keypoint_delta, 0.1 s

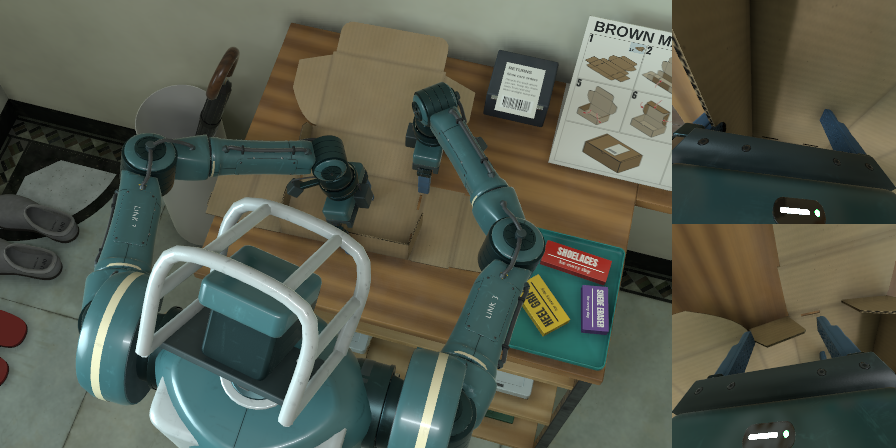R 125 1542 889, 1 100 2, -25 2 -97, 87. L -7 1594 800, 24 96 -10, 27 3 96, 109. Base. Camera 1613, -3 89 45, 100 3 0

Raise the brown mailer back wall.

R496492487496507477498492486 L501511504497504496494494488 B500500500
